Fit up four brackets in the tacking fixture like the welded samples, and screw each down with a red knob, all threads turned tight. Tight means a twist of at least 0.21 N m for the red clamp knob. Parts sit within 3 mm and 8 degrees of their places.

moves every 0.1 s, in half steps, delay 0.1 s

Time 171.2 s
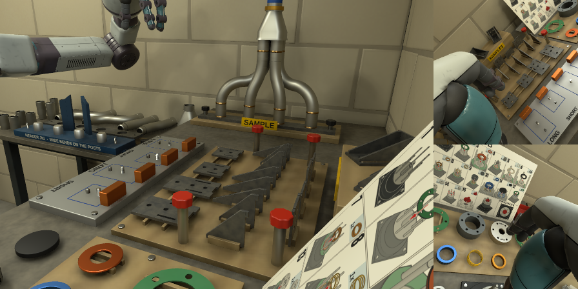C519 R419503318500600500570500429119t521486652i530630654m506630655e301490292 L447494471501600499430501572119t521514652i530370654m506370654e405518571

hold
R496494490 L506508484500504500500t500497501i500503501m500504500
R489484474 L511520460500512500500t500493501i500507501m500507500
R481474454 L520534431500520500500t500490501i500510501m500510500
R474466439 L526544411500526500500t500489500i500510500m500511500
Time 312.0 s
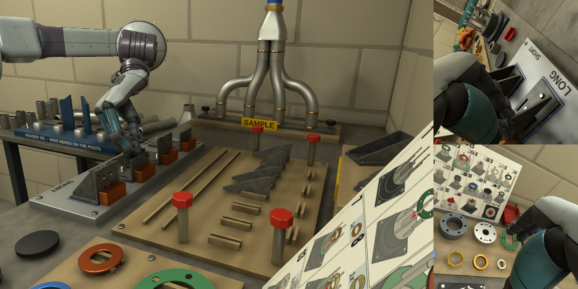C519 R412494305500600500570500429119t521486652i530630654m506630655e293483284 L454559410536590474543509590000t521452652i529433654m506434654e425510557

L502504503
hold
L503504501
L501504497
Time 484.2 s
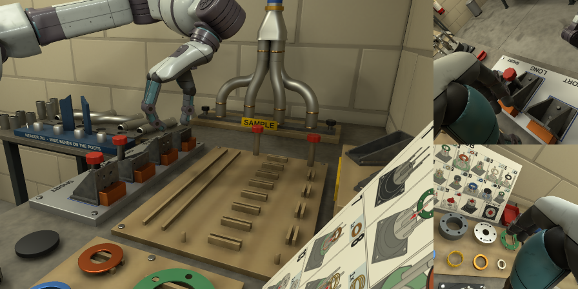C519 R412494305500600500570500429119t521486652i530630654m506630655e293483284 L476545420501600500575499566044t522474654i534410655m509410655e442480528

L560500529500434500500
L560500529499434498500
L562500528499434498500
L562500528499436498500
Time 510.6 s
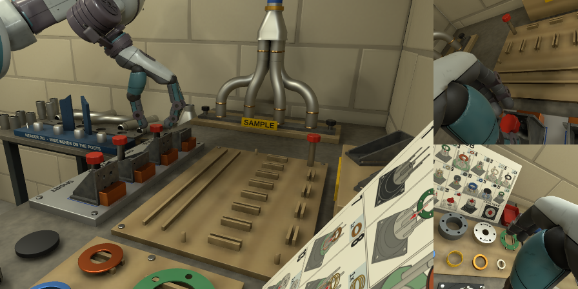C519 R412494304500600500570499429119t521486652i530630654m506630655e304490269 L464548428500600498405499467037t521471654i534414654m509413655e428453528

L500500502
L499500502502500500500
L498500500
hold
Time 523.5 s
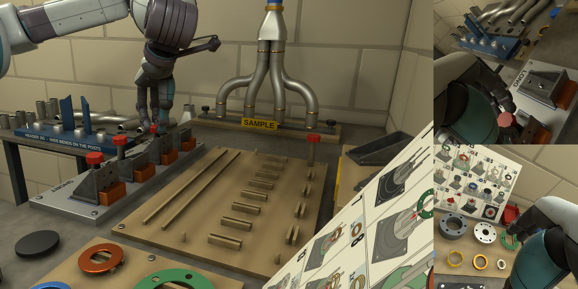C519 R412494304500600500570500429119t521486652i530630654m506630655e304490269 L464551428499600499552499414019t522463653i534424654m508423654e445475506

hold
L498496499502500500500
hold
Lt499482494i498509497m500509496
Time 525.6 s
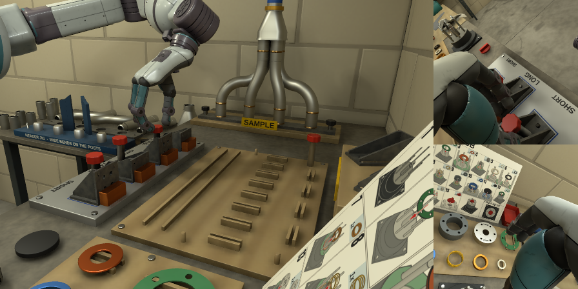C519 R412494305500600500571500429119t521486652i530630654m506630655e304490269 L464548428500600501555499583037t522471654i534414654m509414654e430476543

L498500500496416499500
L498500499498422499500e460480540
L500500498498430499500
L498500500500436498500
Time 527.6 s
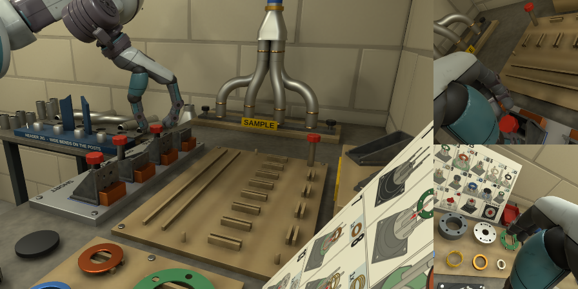C519 R412494304500600500570500429119t521486652i530630654m506630655e304490269 L464548427501600499411500454037t522471654i534414654m509414654e430453522

hold
hold
L500510498t500496500i500501501m500502501
L500516498t500494500i500504501m500504501
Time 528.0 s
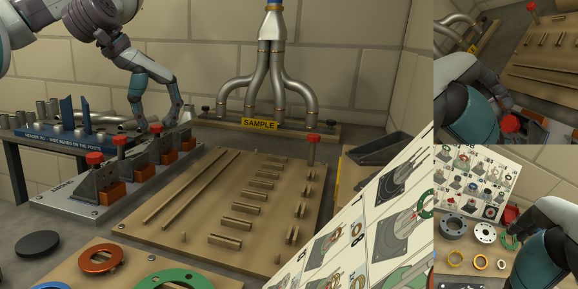C519 R412494305500600500570499429119t521486652i530630654m506630655e304490269 L464548428501600500411500454037t522471654i534414654m509414654e430452522

L500514500t500494500i500505500m500505500
Lt500495500i500507500m500506500
Lt500495500i500507500m500506500
Lt500500499i500506500m500505500
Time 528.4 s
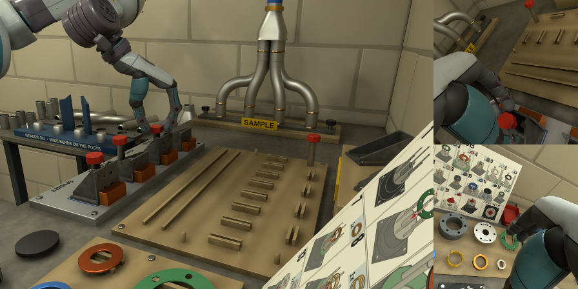C519 R412494305500600500570499429119t521486652i530630654m506630655e304490269 L464551427500600500411500454026t522465654i534419655m509419655e431453521

L500500500i500507499m500501499
Lt500493498i500504499m500504498
Lt501482496i499506498m499507497
L498500500500508500500t502475493i498509496m499510496
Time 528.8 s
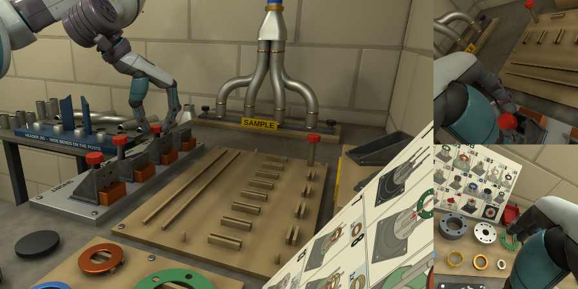C519 R412494305500600500571499429119t521486652i530630654m506630655e304490269 L464551428500600500411500454022t522466653i534424655m509422654e431453521

L500500500500544502500t501480495i498508497m499508497
L500500500500584502500t501482495e474542600
L500498502498602500500t502481495m500509497
L501498504496604501500t503477493i499511497m500511496
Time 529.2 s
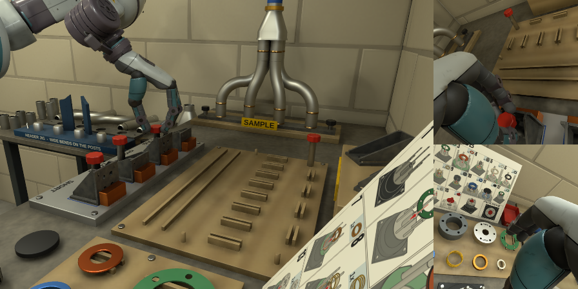C519 R412494304500600500571500429119t521486652i530630654m506630655e304490269 L464551427500600501402500481020t521463653i533424654m508422654e428456530

L500500502496596501500t502475492i498512496m500512495e456552603
L502500500498588500500e456518576
L502498500498580500500e463508554
L502498500496572501500m500511496
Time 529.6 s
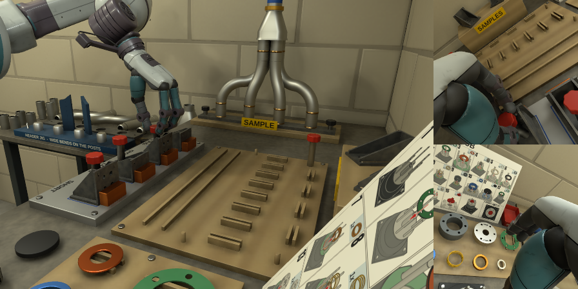C519 R412494305500600500570499429119t521486652i530630654m506630655e304490269 L464551428500600501412500547019t523463653i534424655m508423654e420465550

L502500500497564503500e484518530
L502498500496560501500e491508512
L502498500498560500500
L504498499498560500500
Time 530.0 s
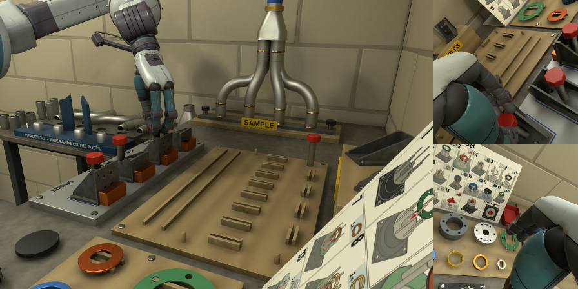C519 R412494305500600500571499429119t521486652i530630654m506630655e304490269 L464551428501600500443500582019t523463653i533424655m509423654e416467555

L504498499499560502500
L503498497499560502500
L501498498499564502500
L501498498500570502500
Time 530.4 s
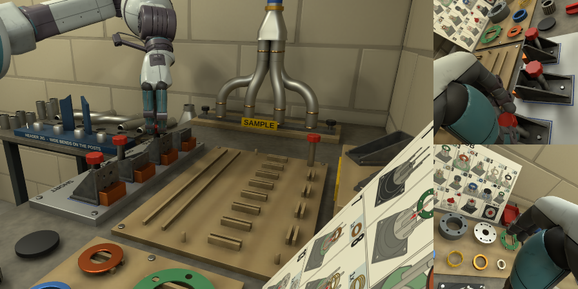C519 R412494305500600500570499429119t521486652i530630654m506630655e304490269 L464551428501600500482500598019t523463653i534424655m509423654e419473556

L503498497500576502500t499475491
L503500497500586502500
L503498497499596502500
L503498495501606504500
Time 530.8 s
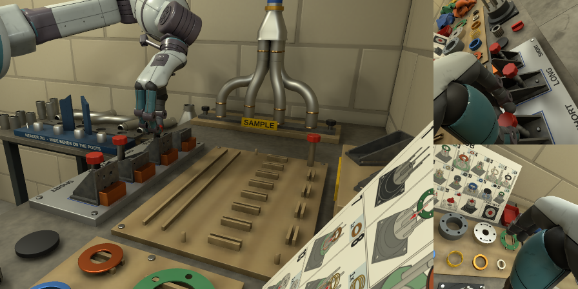C519 R412494305500600499570499429119t521486652i530630654m506630655e304490269 L464551428502600500534500594019t523463653i534423655m509423655e426478550

L501498496501610504500
L501498496502612501500
L501498496502612501500
L501498494502614501500
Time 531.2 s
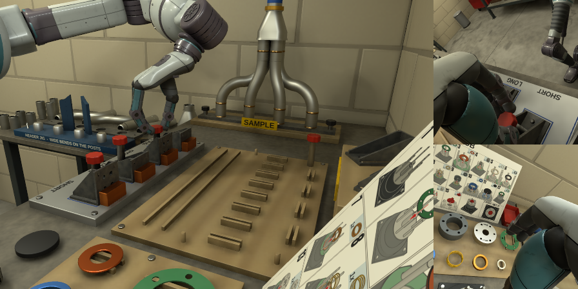C519 R412494305500600499570499429119t521486652i530630654m506630655e304490269 L464551428501600498589500545019t523462653i534423655m509423655e437478532

L499498494502614501500
L499498494504612499500
L499498496504612499500e520494426
L497498497504612499500
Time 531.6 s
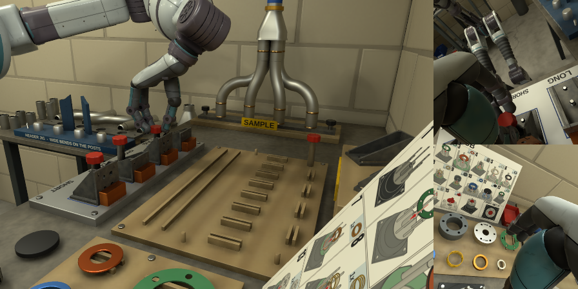C519 R412494305500600499571499429119t521486652i530630654m506630655e304490269 L464551428500600498595500468019t523462653i534423655m509422655e443477514

L497498497502612500500t498476492i498513496
L497496497502586500500
L497496497502544500500
hold
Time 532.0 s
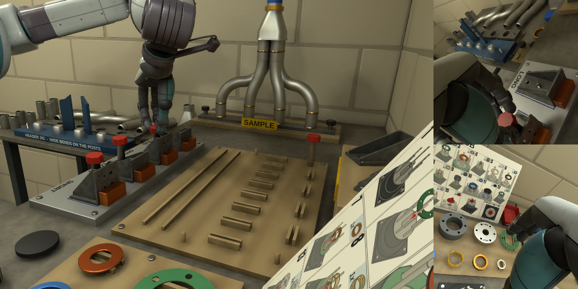C519 R412494304500600500570500429119t521486652i530630654m506630655e304490269 L464551428499600499550500413019t522462653i534423655m509422655e445475506

hold
Lt499477493i498512496
L498494499t499489497i499506498m500506498
L498492499501498498500t501500500i500499500m500501500
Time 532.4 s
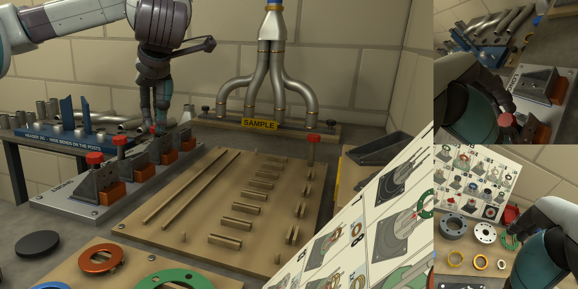C519 R412494305500600500570499429119t521486652i530630654m506630655e304490269 L464551428499600500545500411019t522463653i534423655m509422655e445475505

L498486499501484498500t500501500m500499500
L498482499500466500500i500499500
L500488498500434500500m500499500
L500496500500408500500t500501500i500499500m500499500e498514527
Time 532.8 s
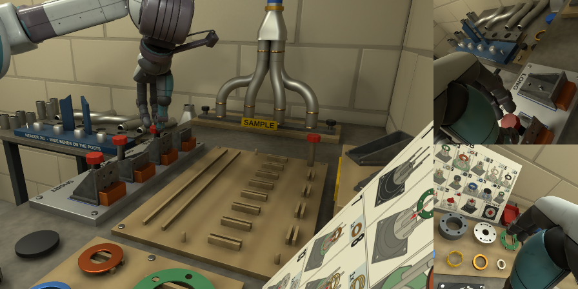C519 R412494304500600500570499429119t521486652i530630654m506630655e304490269 L464548427500600500559500419023t522464653i534422655m509421655e445474505

L502502501500394500500t500505500i500495500m500494500
L500502502500392502500t500507500i499491500m500493499
L500500502499392502500i499493500
L499500502498390500500t499503500
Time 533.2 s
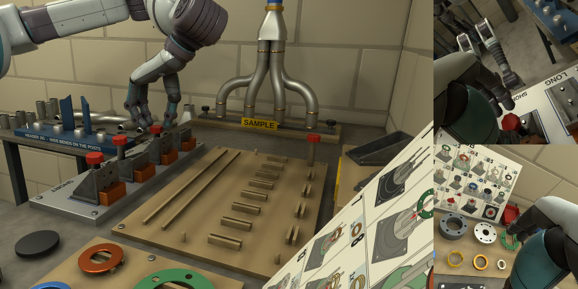C519 R412494305500600500571499429119t521486652i530630654m506630655e304490269 L464548427500600501598500479034t522469653i534415655m509415655e444476513

L499500502498390500500
L500500502498390500500
L500500502498392500500
L500500502498392500500
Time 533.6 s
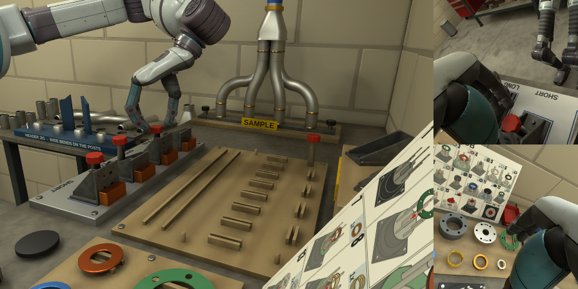C519 R412494305500600500571499429119t521486652i530630654m506630655e304490269 L464548427500600501585499553037t521471653i533413655m509413654e437477530

L498500500498396499500
L498500500498398499500
L496498501498408499500
L498500500498418499500e455490554
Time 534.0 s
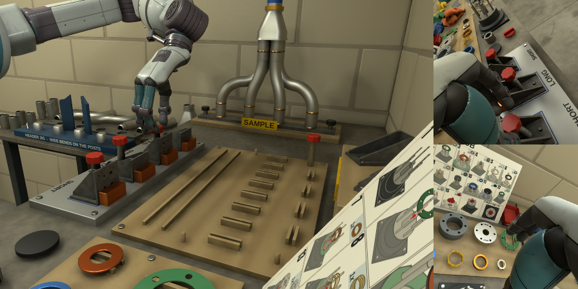C519 R412494305500600500571500429119t521486652i530630654m506630655e304490269 L464548428500600501528499596037t521471653i533413655m509413654e427476548

L498500499498424499500
L498502499498430499500
L498500500500436498500
L498500500500440498500
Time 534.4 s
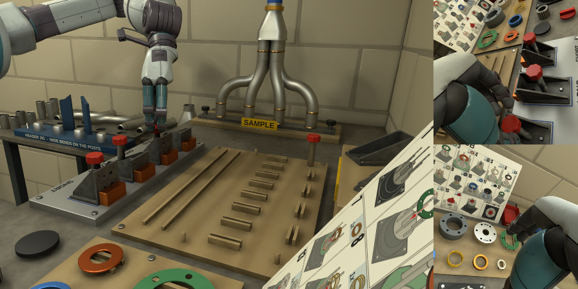C519 R412494305500600500571500429119t521486652i530630654m506630655e304490269 L464548428499600500477500597038t521471653i533413655m509413654e419472556

L500500498500440498500e480436486
L498500500501442498500
L498500500501442498500e499476486
L498502500501442498500e513518495
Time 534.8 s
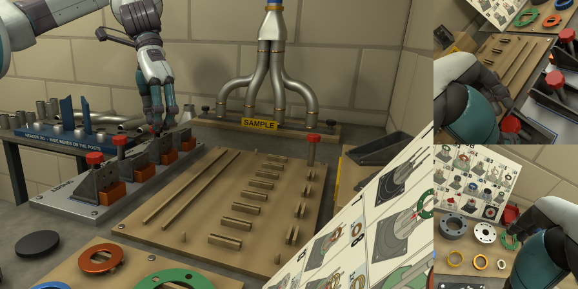C519 R412494305500600500570499429119t521486652i530630654m506630655e304490269 L464548428500600500440500580038t521471653i533413655m509413654e415461554

L502502500501434498500e529540491
L502502501502422500500e542542476
L500502500502410500500e548516450
L500502498501404498500
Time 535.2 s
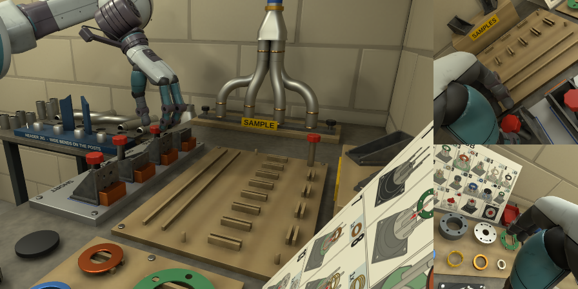C519 R412494305500600499570499429119t521486652i530630654m506630655e304490269 L464548428499600499409499541038t521471653i533413655m509413654e419466552

L499500496503400497500e546444389
L499498496504396499500
L498500499504402499500
L498500499506438499500
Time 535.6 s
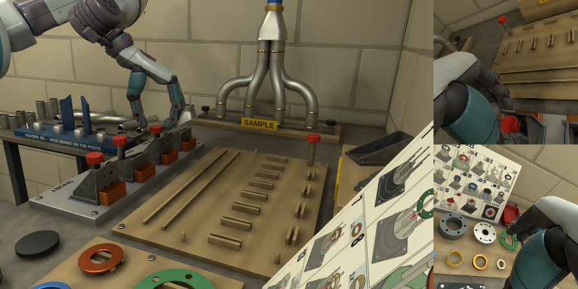C519 R412494304500600500570499429119t521486652i530630654m506630655e304490269 L464548427500600498404499471038t521471653i533413655m509413654e428459533

hold
L499502502504496501500
hold
L500502502500500500500
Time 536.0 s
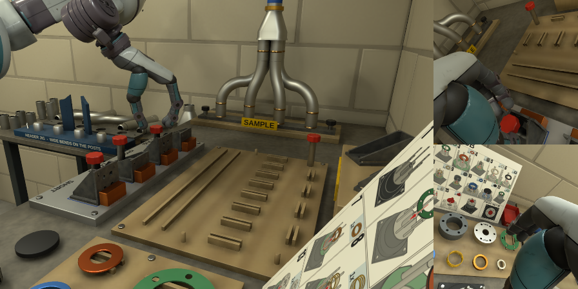C519 R412494305500600500571499429119t521486652i530630654m506630655e304490269 L464548428500600500411500454038t521471653i533413655m509413654e431455523

hold
hold
L500508500t500497500i500503500m500502500
L500514500t500494500i500506500m500505500
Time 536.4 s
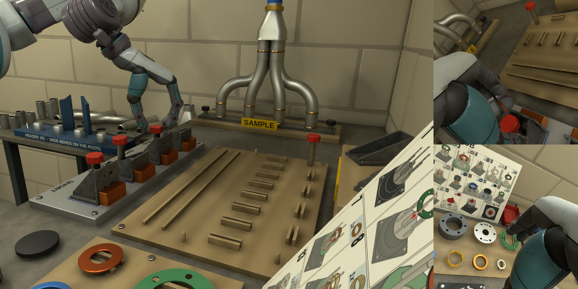C519 R412494304500600500570499429119t521486652i530630654m506630655e304490269 L464549428500600500411500454037t521471653i533413655m509413654e431455523

L500514500i500506500
Lt500495500i500506500m500505500
Lt500496500i500506500m500505500
Lt500501500i500506500m500505500
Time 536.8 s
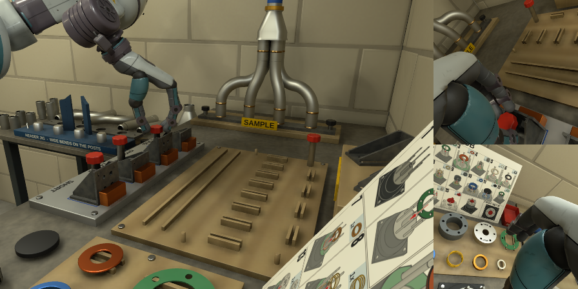C519 R412494305500600500570499429119t521486652i530630654m506630655e304490269 L464551428500600500411500454025t521465653i533420655m509419654e432455522

Lm500505500
Lt501491498i499505498m500503498
Lt502480495i499508497m499506497
L498500499500508500500t503473492i498511496m499509496e500508510
